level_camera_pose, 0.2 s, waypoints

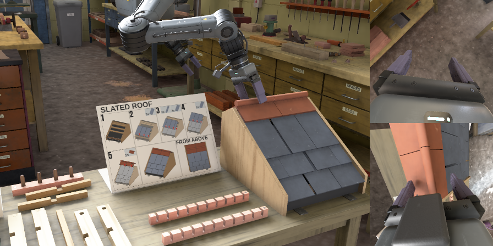R 239 408 1353, 40 91 -12, 41 -29 -86, 94. L 63 531 2349, 66 74 -12, -44 25 -86, 94. Base. Camera 671, 0 35 94, 100 -1 0
R560602588540591488541471414094 L516633837566574488456525414094 B500500500

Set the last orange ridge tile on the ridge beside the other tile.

R558595587540591488541470414094
